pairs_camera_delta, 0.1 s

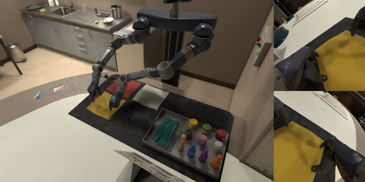R -322 52 1385, 15 78 61, -52 59 -62, 51, tips 15 2 125, 15 92 126, 6 44 74, -10 40 66, -22 39 60. L -170 112 1308, -6 69 72, 55 -58 60, 51, tips 15 -2 124, 15 -91 126, 7 -43 74, -10 -40 66, -21 -39 59. Base. Camera 989, -4 -74 -67

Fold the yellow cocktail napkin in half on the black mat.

R: position x=-1 y=+6 z=+5 rotation rx=+0.5 ry=+0.0 rz=+0.0 grip=-1 thumb thumb_x=+0 thumb_y=+0 thumb_z=+0 index index_x=+0 index_y=+0 index_z=+0 middle middle_x=+0 middle_y=+0 middle_z=+0 ring ring_x=+0 ring_y=+0 ring_z=+0 little little_x=+1 little_y=+0 little_z=+0 | L: position x=-1 y=+6 z=+6 rotation rx=+0.2 ry=+0.1 rz=-0.1 grip=-1 thumb thumb_x=+0 thumb_y=+0 thumb_z=+0 index index_x=+0 index_y=+0 index_z=+0 middle middle_x=+0 middle_y=+0 middle_z=+0 little little_x=+0 little_y=+0 little_z=+0 | base forward=+0 left=+0 turn_left=+0.0
